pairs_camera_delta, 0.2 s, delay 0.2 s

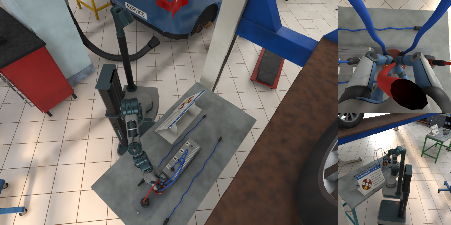R -70 446 1169, 31 74 60, -95 28 15, 10, tips 0 -19 155, 18 0 155, 0 10 153, -11 0 154. Base. Camera 1363, 4 -51 -86

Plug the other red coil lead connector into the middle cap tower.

position x=+0 y=+1 z=+2 rotation rx=+2.2 ry=-0.2 rz=+0.3 grip=-10 thumb thumb_x=+1 thumb_y=+16 thumb_z=-9 index index_x=-27 index_y=-3 index_z=-17 middle middle_x=+3 middle_y=-15 middle_z=-10 ring ring_x=+18 ring_y=-3 ring_z=-12 | base forward=+0 left=+0 turn_left=+0.0
